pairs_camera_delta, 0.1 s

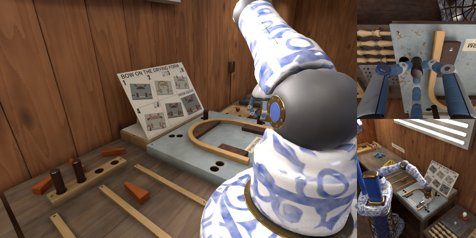R 367 -10 864, 5 93 36, -94 17 -30, 23, tips 0 -18 145, 17 10 145, -17 11 146. Base. Camera 414, -6 -93 -37

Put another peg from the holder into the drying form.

position x=+0 y=+0 z=+0 grip=+8 thumb thumb_x=+0 thumb_y=-6 thumb_z=+0 index index_x=+5 index_y=+3 index_z=+0 middle middle_x=-4 middle_y=+2 middle_z=+0 | base forward=+0 left=+0 turn_left=+0.0
